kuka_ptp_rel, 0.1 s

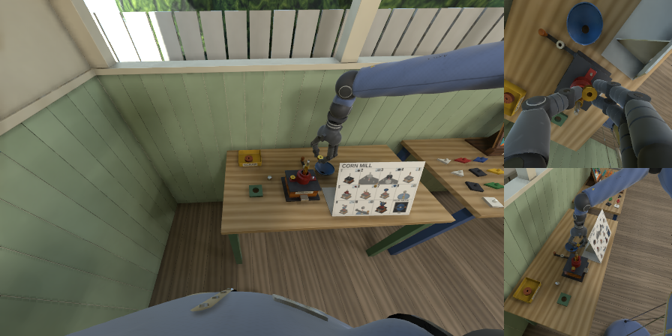R joints 112 38 -126 101 -64 12 -69, 786 -273 1023, 1 1 -100, -77 -64 -1, 15, tips 0 -20 176, 15 18 178, -15 17 178. Torso joints 800. Base. Camera 135 0 1615, 67 8 -74, 11 -99 -1

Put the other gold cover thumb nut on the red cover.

PTP_REL {A1 -2.67, A2 0.41, A3 1.79, A4 -0.61, A5 -0.83, A6 -1.94, A7 -1.47}
GRIP(0.4)
